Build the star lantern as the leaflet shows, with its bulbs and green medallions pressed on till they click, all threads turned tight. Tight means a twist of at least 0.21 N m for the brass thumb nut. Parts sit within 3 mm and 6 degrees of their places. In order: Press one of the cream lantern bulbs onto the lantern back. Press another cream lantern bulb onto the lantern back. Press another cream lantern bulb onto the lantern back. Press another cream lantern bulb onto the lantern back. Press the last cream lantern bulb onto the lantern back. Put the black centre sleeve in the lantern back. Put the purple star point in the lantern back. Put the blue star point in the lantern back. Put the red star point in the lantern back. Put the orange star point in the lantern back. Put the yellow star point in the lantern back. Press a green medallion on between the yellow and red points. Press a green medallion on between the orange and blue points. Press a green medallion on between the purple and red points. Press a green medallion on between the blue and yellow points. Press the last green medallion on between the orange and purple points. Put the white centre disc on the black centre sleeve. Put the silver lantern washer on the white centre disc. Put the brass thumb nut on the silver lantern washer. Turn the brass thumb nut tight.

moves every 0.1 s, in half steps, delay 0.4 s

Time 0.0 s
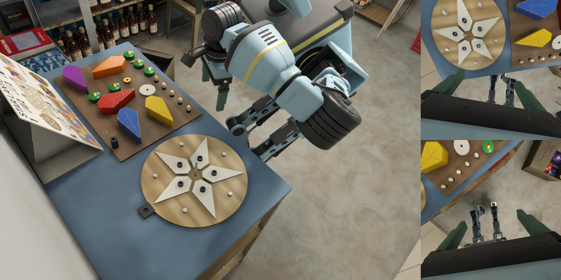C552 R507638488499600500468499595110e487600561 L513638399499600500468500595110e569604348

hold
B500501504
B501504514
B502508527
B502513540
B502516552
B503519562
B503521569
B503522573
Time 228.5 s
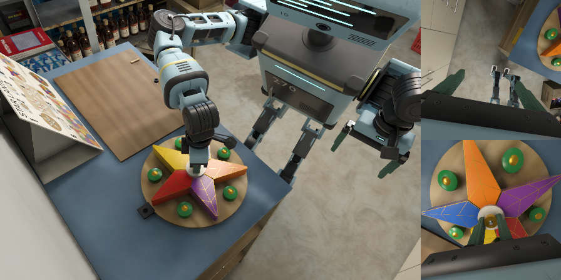C552 R506681365500600500507500400025e479618437 L602638348499600499420500560110e675607334

hold
R500502500500504500500
hold
hold
R500502500500502500525
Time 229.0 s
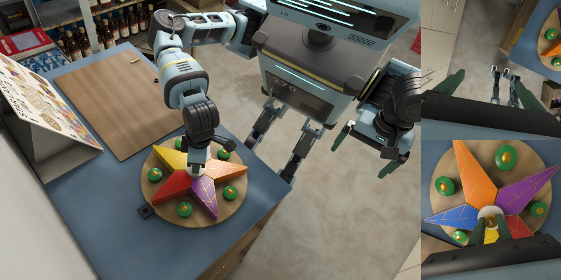C552 R506681365500600500495500400025e479618437 L602638348499600499420500560110e675607334

hold
hold
hold
R500496500
R500482500
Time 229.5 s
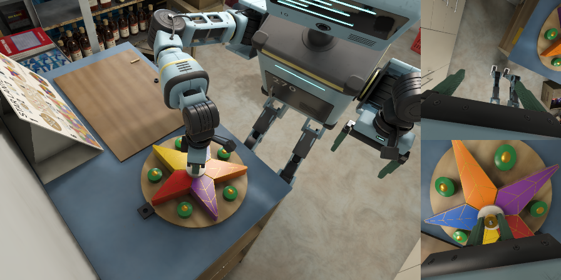C552 R507682365500600500494500400036e479618437 L602638348499600499420500560110e675607334

R500462500
R503440505
R506426513
R512420530
R518422547
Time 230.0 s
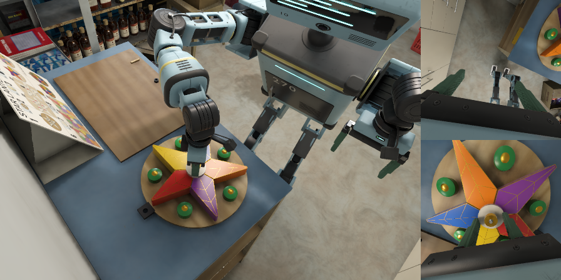C552 R506679365500600500493500400050e479618437 L602638348499600499420500560110e675607334

R521430563
R524436570
R528440573
R529444575
R528446578
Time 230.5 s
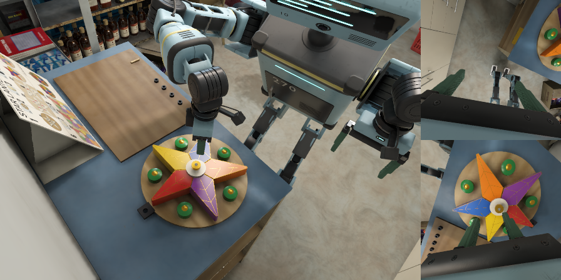C552 R509660373500600499493499400050e478609442 L602638348499600499420500560110e675607334

R526450574501500497500
R521460559
R514472540
R508486521
hold
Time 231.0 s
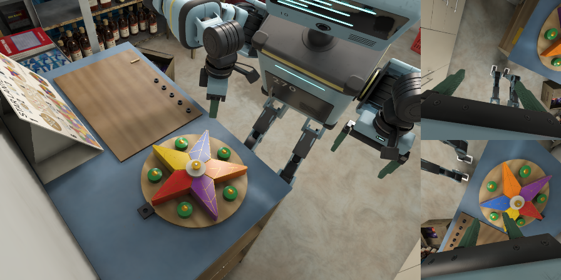C552 R516644393499600499493499400050e475601456 L602638348499600499420500560110e675607334

hold
hold
hold
hold
hold
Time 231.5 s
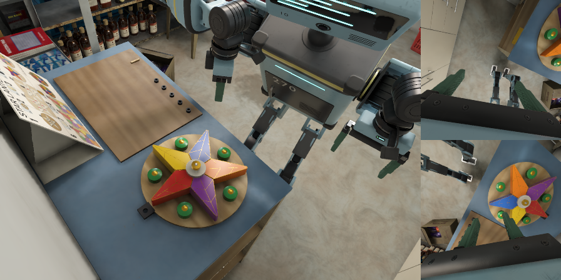C552 R519639401500600500493500400050e474598462 L602638348499600499420500560110e675607334

hold
hold
hold
hold
hold
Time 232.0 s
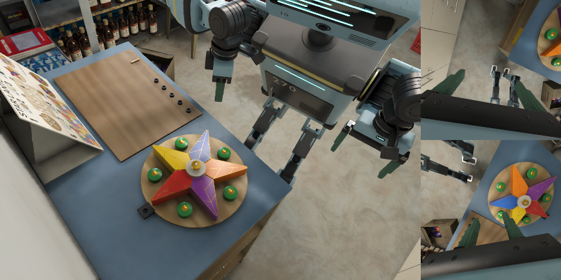C552 R519639400500600500493500400050e474598462 L602638348499600499420500560110e675607334

hold
hold
hold
hold
hold
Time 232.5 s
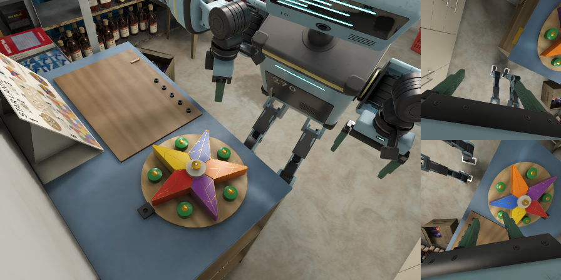C552 R519639400500600500493500400050e474598462 L602638348499600499420500560110e675607334

done
